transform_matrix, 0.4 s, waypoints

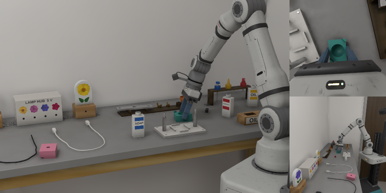R 543 -102 25, 21 24 -95, 76 -65 0, 53. Base. Camera -552 1331 613, 65 -71 -27, -74 -68 -1
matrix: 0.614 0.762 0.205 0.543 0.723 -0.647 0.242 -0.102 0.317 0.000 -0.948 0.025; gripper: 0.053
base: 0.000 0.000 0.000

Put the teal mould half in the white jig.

matrix: 0.868 0.402 0.292 0.524 0.384 -0.916 0.120 -0.067 0.315 0.008 -0.949 0.105; gripper: 0.044
